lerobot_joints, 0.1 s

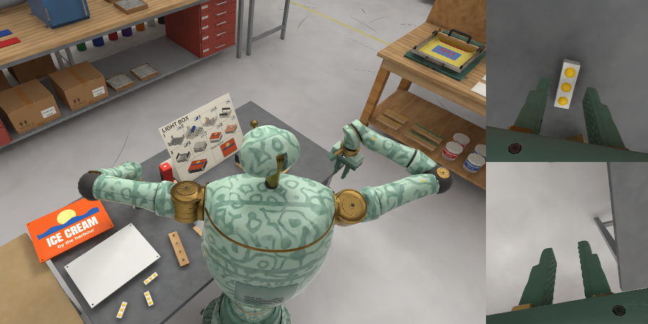R joints 121 76 -104 135 -115 116 -115, 318 -307 314, -1 0 -100, 71 71 0, 25. L joints 83 81 -118 94 100 -61 -52, 338 519 37, -1 1 -100, 99 11 -1, 36. Torso joints 394. Base. Camera -571 113 1305, 68 -3 -73, 1 -100 5
{"right_j1.pos": 121.4, "right_j2.pos": 75.8, "right_j3.pos": -103.9, "right_j4.pos": 134.8, "right_j5.pos": -115.1, "right_j6.pos": 115.6, "right_j7.pos": -115.0, "right_grip.pos": 23, "left_j1.pos": 83.2, "left_j2.pos": 81.4, "left_j3.pos": -117.8, "left_j4.pos": 94.0, "left_j5.pos": 100.4, "left_j6.pos": -61.1, "left_j7.pos": -52.0, "left_grip.pos": 33, "t1.pos": 394.4, "forward.pos": 0.0, "left.pos": 0.0, "turn_left.pos": 0.0}

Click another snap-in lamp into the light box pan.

{"right_j1.pos": 121.4, "right_j2.pos": 75.8, "right_j3.pos": -103.9, "right_j4.pos": 134.8, "right_j5.pos": -115.1, "right_j6.pos": 115.6, "right_j7.pos": -115.0, "right_grip.pos": 23, "left_j1.pos": 81.0, "left_j2.pos": 79.5, "left_j3.pos": -118.3, "left_j4.pos": 92.2, "left_j5.pos": 99.6, "left_j6.pos": -57.7, "left_j7.pos": -52.4, "left_grip.pos": 33, "t1.pos": 394.5, "forward.pos": 0.0, "left.pos": 0.0, "turn_left.pos": 0.0}
